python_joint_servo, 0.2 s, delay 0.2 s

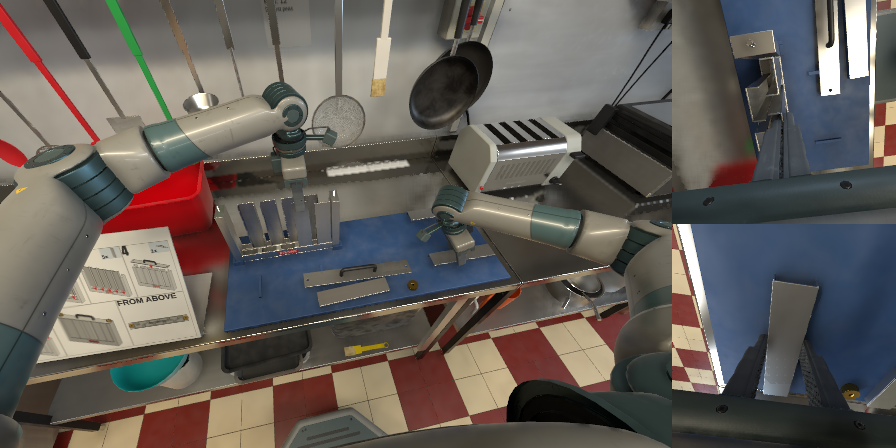R joints 49 58 -72 106 -131 97 -42, 516 -474 30, -1 -40 -92, 100 -1 0, 41. L joints 83 11 -83 84 82 -95 -18, 632 -24 218, 0 0 -100, -100 1 0, 1. Torso joints 872. Base. Head -12 49. Camera 133 -18 709, 64 -13 -75, -20 -98 0
right.servo_j([0.859, 1.018, -1.256, 1.855, -2.283, 1.691, -0.731])
right.gripper.move(0.041)
left.servo_j([1.446, 0.192, -1.442, 1.469, 1.435, -1.654, -0.317])
left.gripper.move(0.001)
torso.move(0.872)
base.move(0.000, 0.000, 0.000)
head.move(-0.202, 0.851)

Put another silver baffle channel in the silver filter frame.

right.servo_j([0.869, 1.025, -1.251, 1.871, -2.272, 1.707, -0.729])
right.gripper.move(0.032)
left.servo_j([1.430, 0.192, -1.449, 1.466, 1.422, -1.643, -0.320])
left.gripper.move(0.013)
head.move(-0.199, 0.851)
